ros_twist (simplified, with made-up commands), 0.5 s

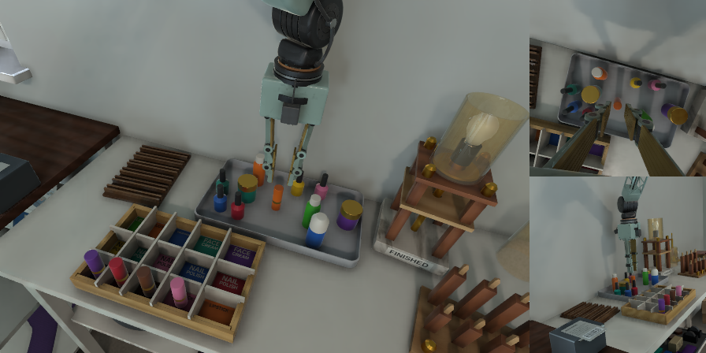R 944 84 127, 0 0 -100, 68 -73 0, 35. Base. Camera 556 -288 589, 50 55 -67, 79 -61 9

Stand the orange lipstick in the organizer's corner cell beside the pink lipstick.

twist: {linear: {x: 0.000, y: -0.001, z: -0.066}, angular: {x: 0.00, y: 0.00, z: 0.00}}
gripper: {position: 0.035}
cmd_vel: {linear: {x: 0.000, y: 0.000}, angular: {z: 0.000}}
